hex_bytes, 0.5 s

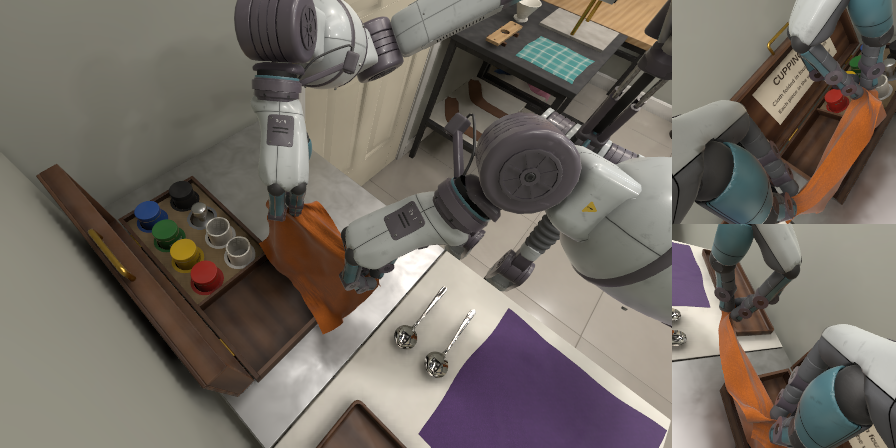R -37 452 334, -1 100 2, -1 2 -100, 0, tips 21 45 154, 28 64 155, 6 62 154. L 86 452 219, 1 100 0, 95 -1 31, 0, tips 19 -47 153, 30 -65 155, 6 -62 154. Base. Camera 674, 7 83 55, 100 -8 0

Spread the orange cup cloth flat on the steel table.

A8C539AE1800800800FFF8008008008008008008008008009E4B42AE7800800800FFF800800800800800800800800800800800800
